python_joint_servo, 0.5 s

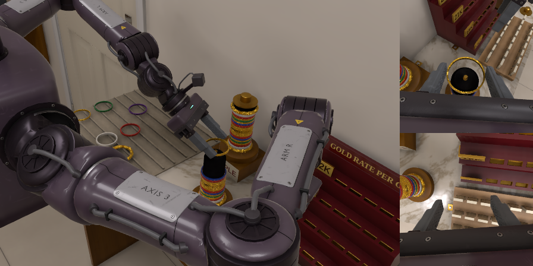R joints 126 76 -125 109 -72 11 112, 474 -345 168, 19 20 -96, 21 -97 -16, 78. L joints 104 23 -107 114 -29 -17 -66, 462 -145 206, 36 -68 -64, -88 -47 0, 64. Torso joints 758. Base. Camera -62 -659 797, 54 59 -61, 76 -65 5
right.servo_j([2.194, 1.321, -2.175, 1.897, -1.250, 0.200, 1.957])
right.gripper.move(0.078)
left.servo_j([1.812, 0.400, -1.873, 1.988, -0.509, -0.288, -1.153])
left.gripper.move(0.064)
torso.move(0.758)
base.move(0.000, 0.000, 0.000)

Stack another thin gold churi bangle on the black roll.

right.servo_j([2.193, 1.321, -2.175, 1.895, -1.249, 0.201, 1.956])
left.servo_j([1.729, 0.390, -1.932, 1.962, -0.426, -0.341, -1.243])
left.gripper.move(0.061)
